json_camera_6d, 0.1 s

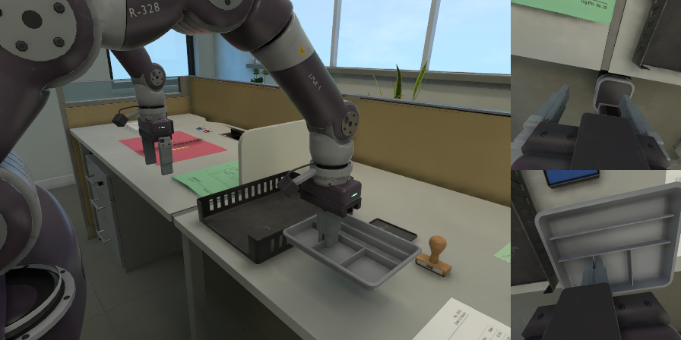R 134 125 596, 6 92 40, 63 27 -73, 4. L -256 -15 852, 0 94 34, 63 27 -73, 94. Camera 1178, 0 -94 -35
{"right": {"position": [0.134, 0.125, 0.596], "rotation": [0.773, -0.295, 0.562, 0.632, 0.274, -0.725], "gripper": 0.004}, "left": {"position": [-0.256, -0.015, 0.852], "rotation": [0.778, -0.219, 0.588, 0.628, 0.265, -0.732], "gripper": 0.094}}

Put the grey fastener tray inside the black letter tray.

{"right": {"position": [0.132, 0.122, 0.599], "rotation": [0.755, -0.308, 0.578, 0.652, 0.267, -0.710], "gripper": 0.000}, "left": {"position": [-0.256, -0.015, 0.852], "rotation": [0.778, -0.219, 0.589, 0.628, 0.265, -0.732], "gripper": 0.094}}
